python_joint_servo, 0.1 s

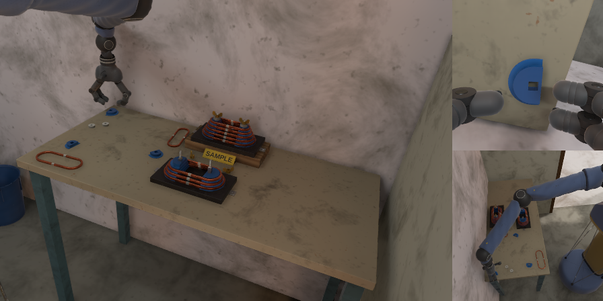R joints 79 19 -101 53 -70 -1 44, 973 -180 44, 4 0 -100, 15 99 1, 44, tips 0 -34 158, 15 33 160, -15 32 160. Torso joints 841. Base. Camera -435 -689 702, 86 0 -51, 5 -99 9
arm.servo_j([1.383, 0.332, -1.766, 0.933, -1.225, -0.020, 0.766])
arm.gripper.move(0.044)
arm.move_thumb(0.000, -0.034, 0.158)
arm.move_index(0.015, 0.033, 0.160)
arm.move_middle(-0.015, 0.032, 0.160)
torso.move(0.841)
base.move(0.000, 0.000, 0.000)

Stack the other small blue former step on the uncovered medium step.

arm.servo_j([1.383, 0.335, -1.766, 0.939, -1.221, -0.025, 0.769])
arm.gripper.move(0.045)
arm.move_thumb(0.000, -0.035, 0.158)
arm.move_middle(-0.015, 0.033, 0.160)
